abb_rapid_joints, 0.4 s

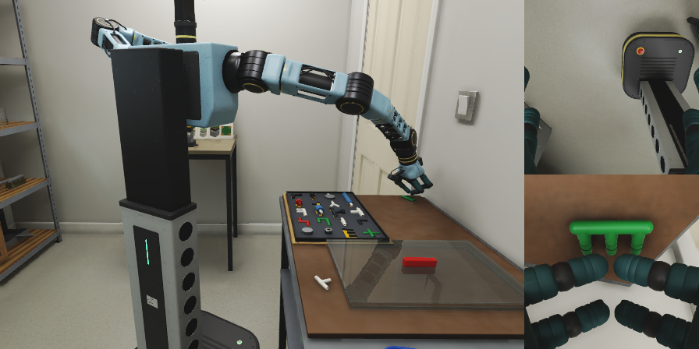R joints 64 70 -98 54 -89 37 116, 489 -651 34, 32 -24 -92, 61 79 0, 3, tips 19 -10 109, 19 9 109, -19 10 109, -19 -9 109. L joints -9 121 14 127 -63 75 -51, 369 298 294, 0 0 -100, 0 -100 0, 112, tips 19 66 131, 19 -66 131, -19 -66 131, -19 66 131. Torso joints 795. Base. Camera -752 -724 430, 83 47 -29, 50 -87 1
T_ROB_R: MoveAbsJ [64.1,70.0,-97.6,53.7,-89.2,37.1,116.5], vmax, fine, tool0;
T_ROB_R: g_MoveTo 2.6;
T_ROB_R: Set_thumb [18.6,-9.7,109.1];
T_ROB_R: Set_index [18.6,9.1,108.7];
T_ROB_R: Set_middle [-18.6,9.7,108.6];
T_ROB_R: Set_ring [-18.6,-9.3,109.0];
T_ROB_L: MoveAbsJ [-9.2,120.6,14.0,126.7,-63.3,74.9,-50.6], vmax, fine, tool0;
T_ROB_L: g_MoveTo 111.7;
T_ROB_L: Set_thumb [18.6,66.1,131.0];
T_ROB_L: Set_index [18.6,-66.1,131.0];
T_ROB_L: Set_middle [-18.6,-66.1,131.0];
T_ROB_L: Set_ring [-18.6,66.1,131.0];
Set_torso [794.6];
Set_base [0.0,0.0,0.0];

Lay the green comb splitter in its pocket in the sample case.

T_ROB_R: MoveAbsJ [61.8,67.2,-97.3,49.6,-86.8,35.3,114.4], vmax, fine, tool0;
T_ROB_R: g_MoveTo 3.0;
T_ROB_R: Set_thumb [18.6,-10.0,109.0];
T_ROB_R: Set_index [18.6,10.0,108.9];
T_ROB_R: Set_middle [-18.6,9.9,108.7];
T_ROB_R: Set_ring [-18.6,-9.1,108.6];
